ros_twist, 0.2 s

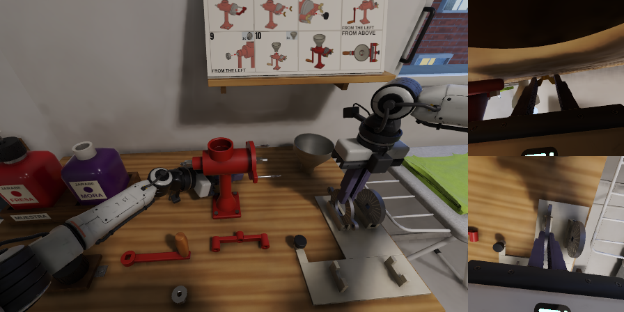R 468 -323 81, 0 0 -100, -2 -100 0, 8. L 669 -64 7, 45 -83 -34, 88 48 0, 38. Base. Head -6 38. Camera 156 -9 479, 79 -8 -61, -10 -100 0

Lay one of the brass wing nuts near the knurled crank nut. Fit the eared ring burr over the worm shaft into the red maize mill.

right_twist: {linear: {x: 0.000, y: 0.000, z: 0.075}, angular: {x: 0.00, y: 0.00, z: 0.00}}
right_gripper: {position: 0.000}
left_twist: {linear: {x: 0.000, y: 0.000, z: 0.080}, angular: {x: 0.00, y: 0.00, z: 0.00}}
left_gripper: {position: 0.028}
cmd_vel: {linear: {x: 0.000, y: 0.000}, angular: {z: 0.00}}
head: {pan: 0.00, tilt: 0.00}
